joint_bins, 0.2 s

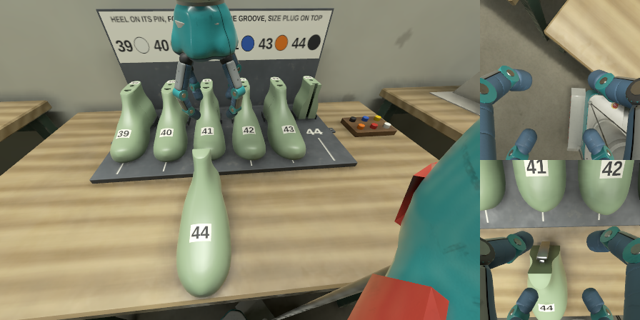R joints 78 57 -80 123 -100 84 75, 381 -201 183, 9 -7 -99, -99 -15 -8, 63, tips 0 -38 123, 38 0 123, 0 38 123, -38 0 123. L joints 49 83 -48 135 -108 80 23, 385 325 224, 31 0 -95, 71 -66 23, 65, tips 0 39 123, 39 0 123, 0 -39 123, -39 0 123. Torso joints 511. Base. Head -40 43. Camera 139 -54 310, 56 -47 -68, -65 -76 0

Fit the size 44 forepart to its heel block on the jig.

128 103 124 135 116 135 161 127 128 128 128 128 128 128 128 128 128 128 128 128 128 128 128 128 128 128 128 132 128 128 128 128 128 128 128 128 128 128 128 128 128 128 128 128 128 128
